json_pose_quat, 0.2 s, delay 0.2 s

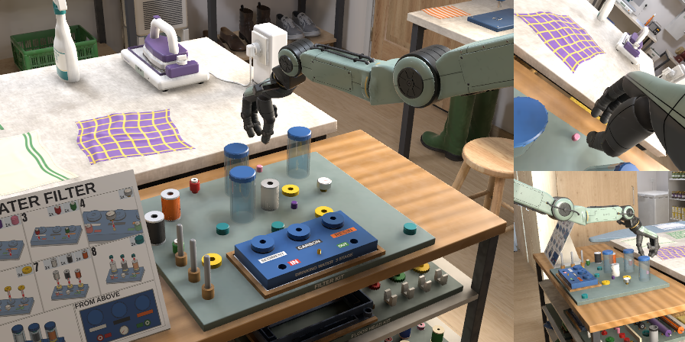R 828 333 124, 0 0 -100, 97 26 0, 26, tips 19 34 148, 31 79 150, 8 79 150, -13 48 80. Base. Camera -702 812 927, 83 -26 -49, -29 -96 0
{"arm": {"position": [0.828, 0.333, 0.124], "rotation": [0.000, 0.609, 0.793, -0.001], "gripper": 0.026, "thumb": [0.019, 0.034, 0.148], "index": [0.031, 0.079, 0.150], "middle": [0.008, 0.079, 0.150], "ring": [-0.013, 0.048, 0.080]}, "base": [0.000, 0.000, 0.000]}

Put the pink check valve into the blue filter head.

{"arm": {"position": [0.829, 0.333, 0.090], "thumb": [0.020, 0.033, 0.149], "ring": [-0.014, 0.048, 0.080]}}
